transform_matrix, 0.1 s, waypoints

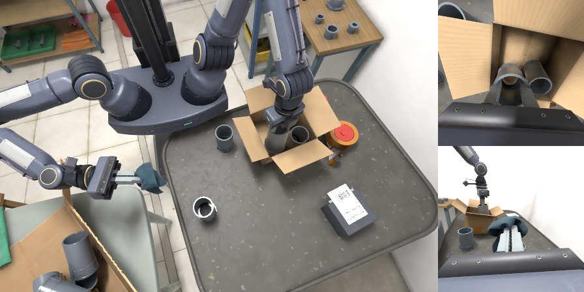R 412 -85 278, 23 97 -6, 95 -21 21, 3. L 318 355 193, 3 0 -100, -26 97 -1, 37. Base. Camera 630 118 867, -40 4 -91, 22 97 -5
right matrix: -0.193 0.955 0.225 0.412 0.104 -0.208 0.973 -0.085 0.976 0.211 -0.059 0.278; gripper: 0.003
left matrix: -0.966 -0.257 0.028 0.318 -0.257 0.966 -0.001 0.355 -0.027 -0.008 -1.000 0.193; gripper: 0.037
base: 0.000 0.000 0.000

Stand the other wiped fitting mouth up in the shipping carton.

right matrix: -0.182 0.958 0.221 0.414 0.104 -0.205 0.973 -0.083 0.978 0.200 -0.062 0.278; gripper: 0.000
left matrix: -0.960 -0.281 -0.005 0.318 -0.281 0.960 -0.005 0.355 0.006 -0.003 -1.000 0.133; gripper: 0.052
